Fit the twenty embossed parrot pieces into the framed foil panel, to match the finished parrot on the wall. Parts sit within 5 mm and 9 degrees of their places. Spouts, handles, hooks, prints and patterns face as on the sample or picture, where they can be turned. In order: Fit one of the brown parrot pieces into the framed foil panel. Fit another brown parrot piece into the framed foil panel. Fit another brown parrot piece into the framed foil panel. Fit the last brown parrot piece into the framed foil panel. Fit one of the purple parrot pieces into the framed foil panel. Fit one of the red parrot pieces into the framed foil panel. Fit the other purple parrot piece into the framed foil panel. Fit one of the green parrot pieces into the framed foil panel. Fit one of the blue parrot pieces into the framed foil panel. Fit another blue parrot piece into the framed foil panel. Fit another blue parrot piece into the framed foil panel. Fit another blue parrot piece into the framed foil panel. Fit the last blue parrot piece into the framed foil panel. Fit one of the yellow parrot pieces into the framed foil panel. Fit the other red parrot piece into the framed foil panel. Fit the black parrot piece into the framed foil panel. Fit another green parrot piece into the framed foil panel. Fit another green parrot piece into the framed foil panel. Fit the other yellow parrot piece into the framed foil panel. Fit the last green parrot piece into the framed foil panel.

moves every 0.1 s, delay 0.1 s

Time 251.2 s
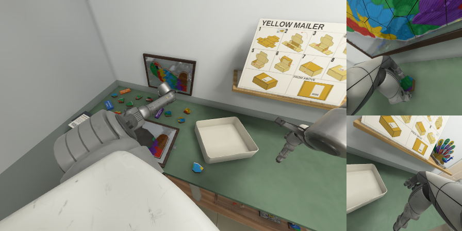C547 R602604305500600500576500564104t509490633i525612635m507613635r489613631e637551220 L481675452500600500530500405024t514478634i516424635m507453580r489457570e449615348 E550547

L500497498t500493499m500500496r500500497
L500493498t500492499m500500497r500500497
L500487497t500492499i500506499m500500497r500500497
L498483493500499500500t500492499m500500497r500500497
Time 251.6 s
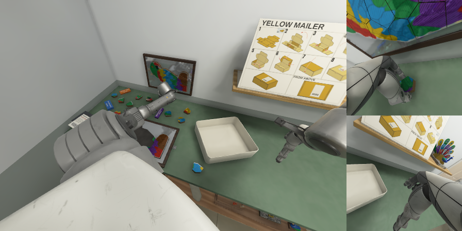C547 R602604305500600500576500564104t509490633i525612635m507613635r489613631e637551220 L481673452500600500530500405023t514479634i517426635m507453574r489457566e448615348 E550547

L497481487500497500500e487500497
L495482475500494500500t500493499m500500497r500499498
L492483463500491500500
L489485449500488500500
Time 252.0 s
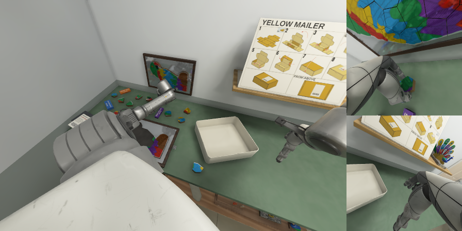C547 R602603305500600500576500564104t509490633i525612635m507613635r489613631e637551220 L479666445500600500536500407023t514479634i516425635m507453572r489456564e442615345 E550547

L486488438499485500500t500493499i501507498m500499498r500499499
L484491431499483500500
L484493427499482500500e484521461
L484496426499481500500t500493499i501507499r500499499e488520459
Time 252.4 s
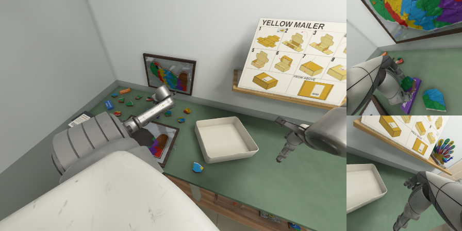C547 R602603306500600500576500564104t509490633i525612635m507613635r489613631e637551220 L474662419500600501555501417024t514479634i516425635m507452569r489455562e432624331 E550547

L484499425498481501500t500493499e492521457
L484501425498481501500t500493499e496521455
L484503427498482501500t500493499e499521452
L486503435499484500500t500493499e522529442
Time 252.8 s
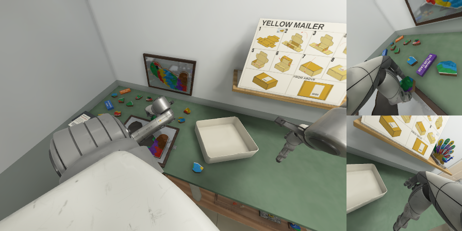C547 R602603306500600500576500564104t509490633i525612635m507613635r489613631e637551220 L467661389500600502576501434024t514479634i516425635m507452569r489454562e427633312 E550547

L487505442499485500500t500493499e546534433
L489506446498486501500t500493499e550527435
L490507448498487501500t500493499e537515444
L490508455499489501500t500493499e525508453
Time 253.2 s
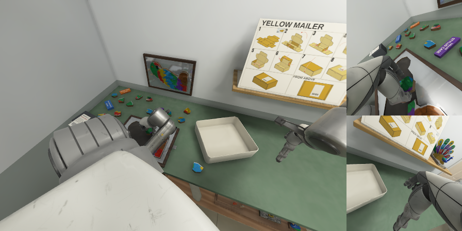C547 R602603306500600500576500564104t509490633i525612635m507613635r489613631e636551221 L462663366501600501587500451024t514479634i516425635m507452569r489454562e440644286 E550547

L492508466499492501500t500493499e519504464
L495507478499494501500t500493499
L498504490t499493499
L499503496t499493499
